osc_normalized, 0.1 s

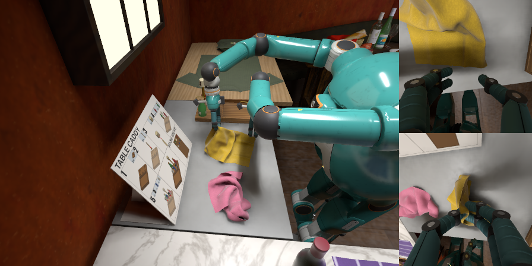R 528 -79 130, -11 18 -98, -2 -98 -18, 0, tips 0 -6 145, 12 7 145, -12 5 146. L 360 -119 89, -1 0 -100, -21 -98 1, 46, tips 0 32 145, 12 -31 147, -12 -31 147. Base. Camera 484 718 711, 11 -78 -61, -99 -11 -4

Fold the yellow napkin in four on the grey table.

[0.000, 0.000, 0.000, 0.000, 0.000, 0.000, 1.00, 0.000, 0.000, 0.000, 0.000, 0.000, 0.000, 0.000, 0.000, 0.000, 0.013, -0.012, -0.056, 0.021, 0.001, -0.011, 0.31, 0.000, -0.013, 0.000, 0.000, 0.007, 0.000, 0.000, 0.013, 0.000, 0.000, 0.000, 0.000]
